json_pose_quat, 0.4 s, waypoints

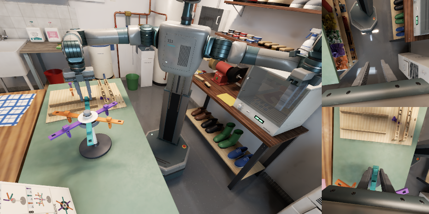R 550 -365 1114, -2 0 -100, -71 70 1, 32. L 362 552 1272, -1 0 -100, -70 71 1, 44. Base. Camera 1033 218 1595, -76 -24 -60, -37 92 10
{"right": {"position": [0.550, -0.365, 1.114], "rotation": [0.007, 0.388, -0.922, -0.003], "gripper": 0.032}, "left": {"position": [0.362, 0.552, 1.272], "rotation": [0.003, 0.381, -0.925, -0.004], "gripper": 0.044}, "base": [0.000, 0.000, 0.000]}

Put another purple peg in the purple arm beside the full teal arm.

{"right": {"position": [0.550, -0.364, 1.127]}, "left": {"position": [0.362, 0.552, 1.273]}}
